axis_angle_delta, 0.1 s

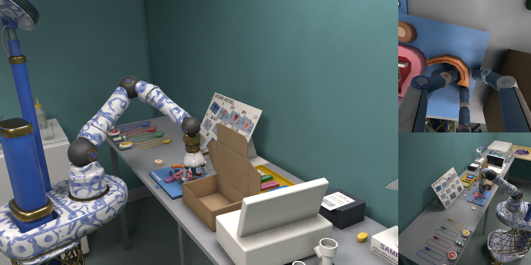R 406 -253 919, 2 -1 -100, -56 -83 0, 30, tips 0 -23 147, 20 11 146, -20 11 146. Base. Camera -518 -1344 1657, 62 71 -34, 74 -67 -5

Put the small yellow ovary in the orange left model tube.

position: 0.0 0.1 1.1; gripper: 3.1; thumb: 0.0 0.0 0.0; index: 0.0 0.0 0.0; middle: -0.1 0.1 0.0
base: 0.0 0.0 0.0
